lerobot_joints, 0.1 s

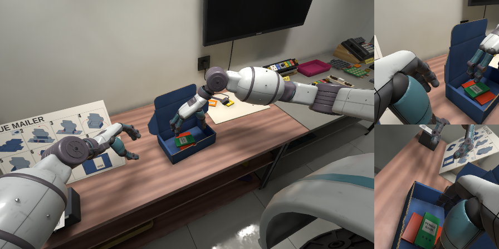R joints 80 26 -65 98 73 -66 -22, 672 96 109, 1 1 -100, 15 99 1, 107, tips 21 -6 153, 30 122 155, 6 122 155. L joints 46 78 -35 110 107 -32 -2, 637 345 162, -1 -53 -85, -94 29 -17, 70, tips 22 -13 153, 30 -103 154, 6 -103 154. Torso joints 465. Base. Camera 138 332 697, 67 -28 -69, -42 -91 -4
{"right_j1.pos": 80.2, "right_j2.pos": 26.2, "right_j3.pos": -64.6, "right_j4.pos": 97.8, "right_j5.pos": 73.1, "right_j6.pos": -65.8, "right_j7.pos": -21.6, "right_grip.pos": 90, "right_thumb_x.pos": 20.8, "right_thumb_y.pos": -5.6, "right_thumb_z.pos": 153.3, "right_index_x.pos": 29.8, "right_index_y.pos": 121.8, "right_index_z.pos": 154.6, "right_middle_x.pos": 5.9, "right_middle_y.pos": 121.7, "right_middle_z.pos": 154.9, "left_j1.pos": 45.5, "left_j2.pos": 78.3, "left_j3.pos": -35.1, "left_j4.pos": 109.9, "left_j5.pos": 107.0, "left_j6.pos": -32.3, "left_j7.pos": -2.4, "left_grip.pos": 59, "left_thumb_x.pos": 21.5, "left_thumb_y.pos": -13.1, "left_thumb_z.pos": 153.2, "left_index_x.pos": 29.9, "left_index_y.pos": -103.2, "left_index_z.pos": 154.4, "left_middle_x.pos": 5.7, "left_middle_y.pos": -103.2, "left_middle_z.pos": 154.3, "t1.pos": 465.1, "forward.pos": 0.0, "left.pos": 0.0, "turn_left.pos": 0.0}

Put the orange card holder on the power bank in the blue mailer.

{"right_j1.pos": 79.5, "right_j2.pos": 31.4, "right_j3.pos": -64.2, "right_j4.pos": 103.7, "right_j5.pos": 74.5, "right_j6.pos": -66.0, "right_j7.pos": -20.6, "right_grip.pos": 93, "right_thumb_x.pos": 21.0, "right_thumb_y.pos": -7.3, "right_thumb_z.pos": 153.3, "right_index_x.pos": 29.7, "right_index_y.pos": 123.1, "right_index_z.pos": 154.7, "right_middle_x.pos": 6.0, "right_middle_y.pos": 123.2, "right_middle_z.pos": 154.7, "left_j1.pos": 45.6, "left_j2.pos": 78.4, "left_j3.pos": -35.1, "left_j4.pos": 110.0, "left_j5.pos": 106.8, "left_j6.pos": -32.3, "left_j7.pos": -2.3, "left_grip.pos": 59, "left_thumb_x.pos": 21.6, "left_thumb_y.pos": -13.2, "left_thumb_z.pos": 153.1, "left_index_x.pos": 29.8, "left_index_y.pos": -103.6, "left_index_z.pos": 154.4, "left_middle_x.pos": 5.7, "left_middle_y.pos": -103.1, "left_middle_z.pos": 154.4, "t1.pos": 465.1, "forward.pos": -0.1, "left.pos": 0.0, "turn_left.pos": 0.0}
